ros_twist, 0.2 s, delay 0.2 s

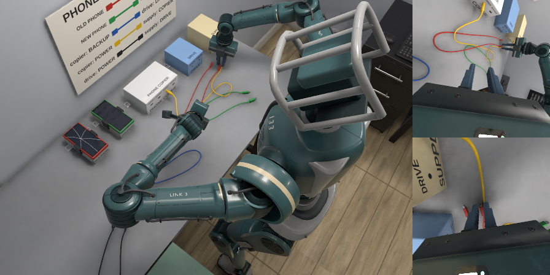R 526 -340 27, 0 1 -100, -96 -29 -1, 13. L 387 9 160, 33 -66 -67, 1 -71 71, 28. Base. Camera -4 568 1122, 27 -44 -85, -80 -60 5

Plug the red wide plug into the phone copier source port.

right_twist: {linear: {x: 0.001, y: 0.002, z: -0.004}, angular: {x: 0.00, y: 0.00, z: 0.00}}
right_gripper: {position: 0.013}
left_twist: {linear: {x: 0.000, y: 0.000, z: 0.000}, angular: {x: 0.00, y: 0.00, z: 0.00}}
left_gripper: {position: 0.028}
cmd_vel: {linear: {x: 0.000, y: 0.000}, angular: {z: 0.00}}
